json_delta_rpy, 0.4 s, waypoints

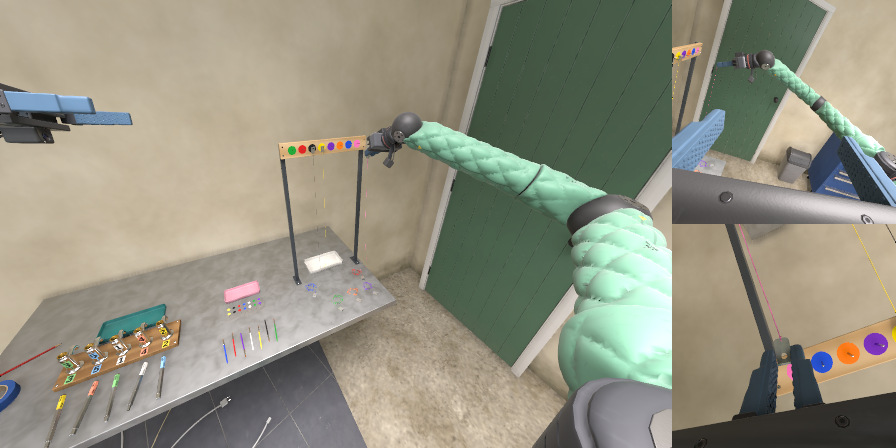R 898 -504 646, 86 5 -51, 2 99 13, 15. L 645 139 819, -2 -100 -7, -98 0 22, 110. Camera 141 -44 846, 79 -33 -51, -39 -92 0

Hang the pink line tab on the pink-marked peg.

{"right": {"position": {"x": 38.7, "y": -4.7, "z": 29.4}, "rotation": {"roll": -7.3, "pitch": -2.3, "yaw": 5.0}, "grip": 0.09}, "left": {"position": {"x": -1.1, "y": 0.4, "z": 0.0}}}
